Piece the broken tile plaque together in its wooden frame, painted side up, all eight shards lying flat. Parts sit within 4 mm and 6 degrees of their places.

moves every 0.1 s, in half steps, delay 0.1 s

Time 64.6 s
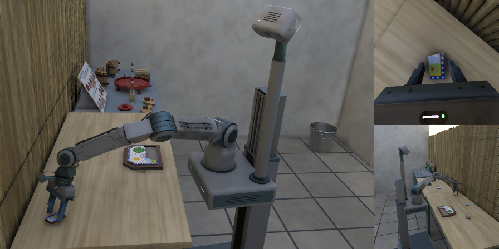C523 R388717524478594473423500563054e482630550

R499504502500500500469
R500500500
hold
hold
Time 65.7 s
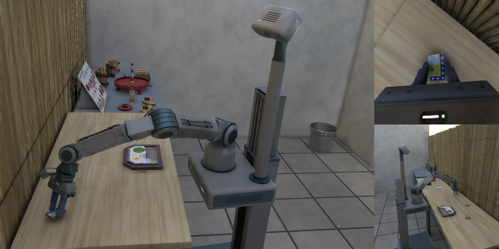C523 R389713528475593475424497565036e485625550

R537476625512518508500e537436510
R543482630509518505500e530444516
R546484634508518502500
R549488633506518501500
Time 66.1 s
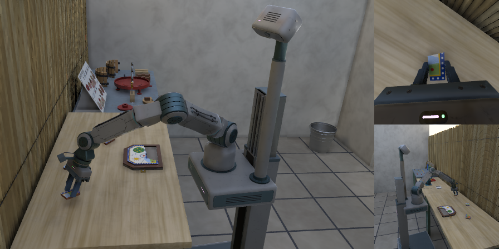C523 R396707553467593485433488573036e493611552

R550490629505516498500
R552492626504516497500
R553492624504516497500
R557492626504518497500e503464542
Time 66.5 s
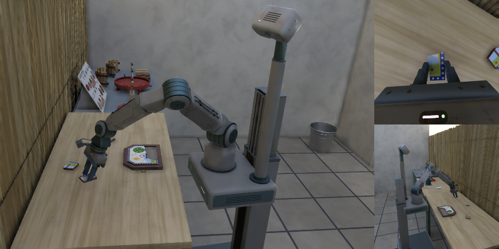C523 R407705580465593492442485580036e495600561

R559494625504518497500e501468541
R562496624504516497500e499470545
R565496623504516497500e499474546
R568498621505518496500e496478547
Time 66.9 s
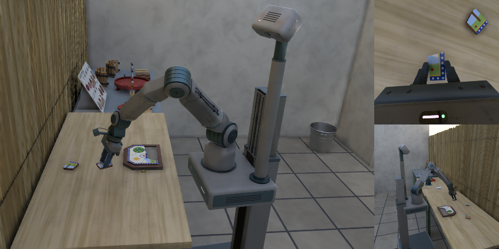C523 R419704606466594498452484586036e496592570

R568498621504518493500e493482548
R569500619504518493500e489486548
R572502618503518495500e486488549
R576504615503518495500
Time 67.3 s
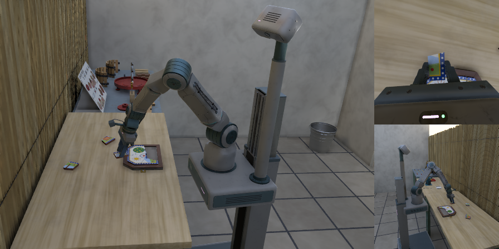C523 R434703632470595504463484591036e494588581

R577506616499518497500
R577508612491516500500
R576510606485514503500
R567516593480512508500
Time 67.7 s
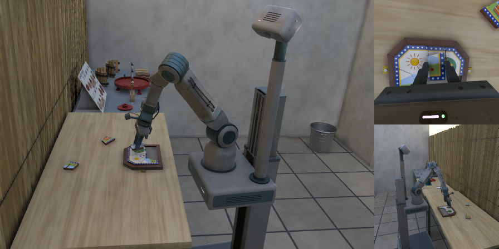C523 R450705656472596506474486596036e491586596

R555520576479508510500e469518599
R537520551482506509500e472522576
R521518529490504506500e480520548
R508512511496502503500
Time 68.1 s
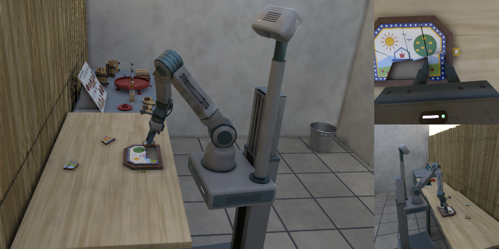C523 R461709672467594495481499598036e485588616

hold
hold
hold
hold
hold
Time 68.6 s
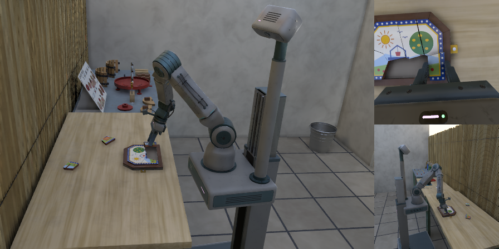C523 R462710673465594494482500598036e483590618

R501500498
hold
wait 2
R502502501499498502500
R504502500
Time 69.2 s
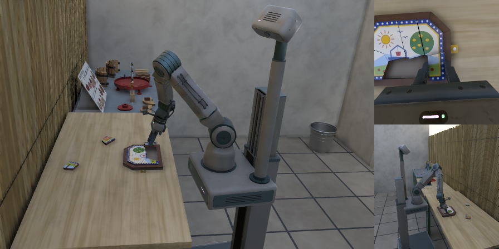C523 R462710673465594493482500598036e484590618

R504504500
R501504498
R501508498
R500510500
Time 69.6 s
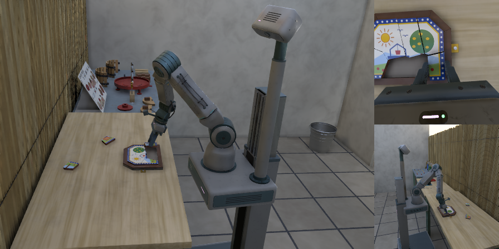C523 R463711673465593493481500598036e483590619

R498508499
R496506500
R496506500
R498506499
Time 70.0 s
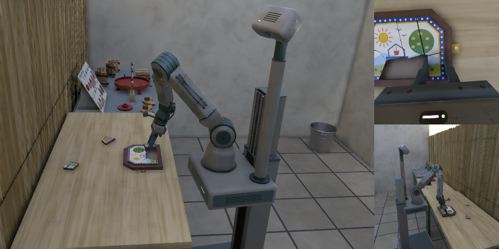C523 R462713673465593493481500598036e482591620

R500508500
R502508501
R502506501
R500504500
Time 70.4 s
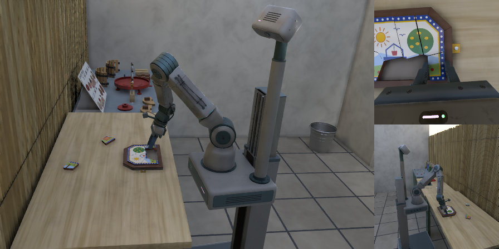C523 R462715673465593493481500598036e481592620

hold
hold
R500500500499500502510
R500500500499500502507
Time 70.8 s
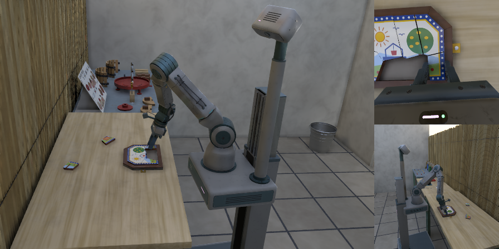C523 R463715673465593493481500598036e481593621

hold
hold
hold
hold
R498486499501500498500
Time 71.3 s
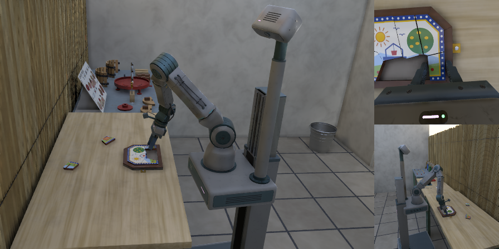C523 R463715673464593493481501598043e481593621

R491472495506498496523
R466470483521490490500
R437476470533482483500
R407482454539474486500e500508390
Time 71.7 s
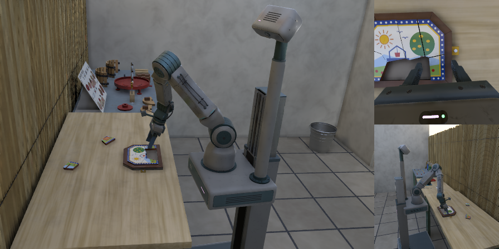C523 R460711672467595497479495598066e483589615

R390486448532466494500e496518403
R383490442522462500500e492522433
R383490440513460505500e489520456
R384492436507460504500e484524465
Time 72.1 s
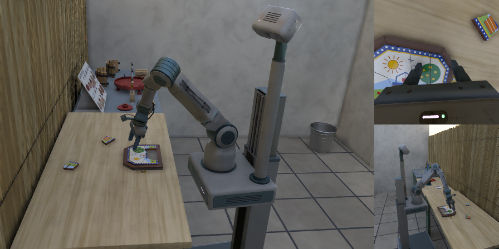C523 R438708661472595513457476587066e483592595

R385494434506460501500
R386496432508460502500
R387498431508460502500
R390498430508460502500
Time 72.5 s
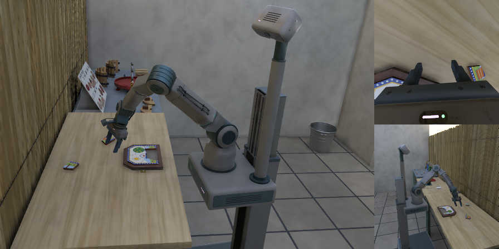C523 R414706647467594509434470569066e479598588

R391500428507460499500e469550477
R392500426504460488500e458568481
R398502427501462476500e446586492
R416506441499470466500
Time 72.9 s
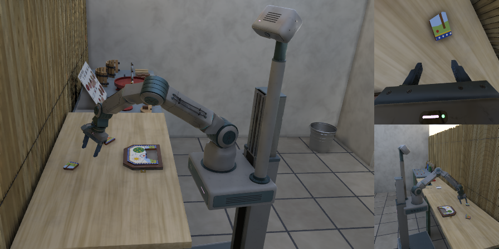C523 R391706632468595504416470545066e472609584

R436508454500476462500
R456508468500484466500
R473508479499490475500
R486506488498494486500
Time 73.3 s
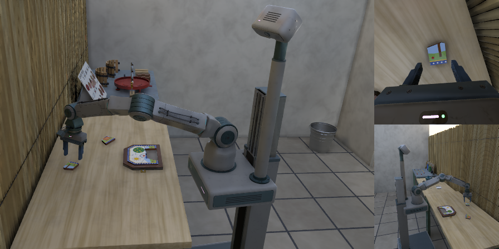C523 R377708622494600500405494529066e460629590

hold
hold
hold
R500514500
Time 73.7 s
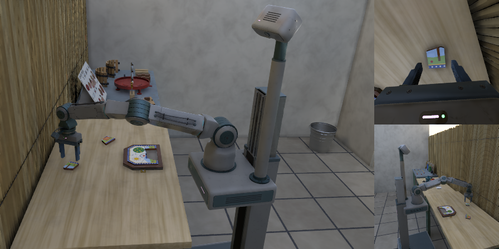C523 R375709620500600500404500527066e457634594

R500530500
R501538498502500501500
R501534498
R501526498
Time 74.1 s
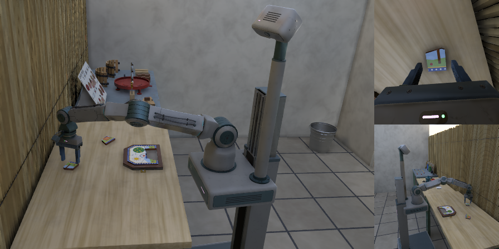C523 R375714620500600500404500527066e457636593

R501520503
R499512502
R500504500500500500469
hold
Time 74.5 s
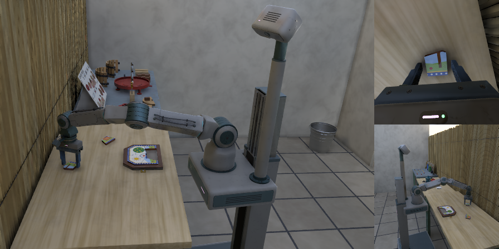C523 R375718620500600500404500527066e456638593

hold
hold
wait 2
R502484501499500502500
R504470505499502506500
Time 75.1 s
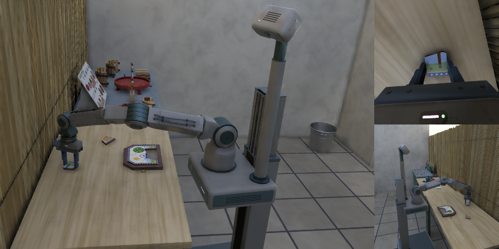C523 R375718620500600500404500527047e456638593

R520462515500508518500
R536464525501514530500
R556466536500520538500e560396450
R575470550500526540500
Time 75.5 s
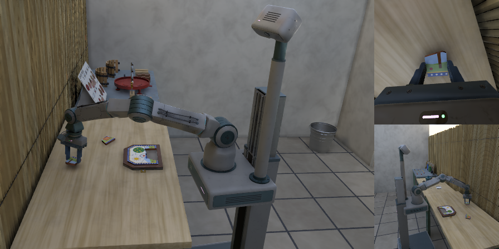C523 R379712623487599500406488532047e462626588

R597476561499534533500
R610480566495538518500
R615484566493540505500
R614488563491540500500e538448513
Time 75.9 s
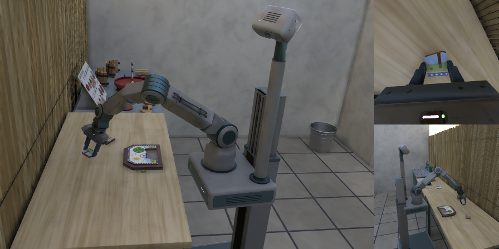C523 R397706634465593504421468552047e476604585

R616490559492540498500
R618494554492542498500
R621498553491542495500
R622500552489542495500
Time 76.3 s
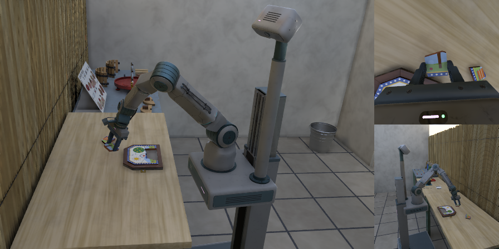C523 R421704647466594509440471574047e484593589

R622504547489542490500e521478515
R625508542487544482500e506494505
R620514537484544474500e486512502
R610522532481538468500e460532504
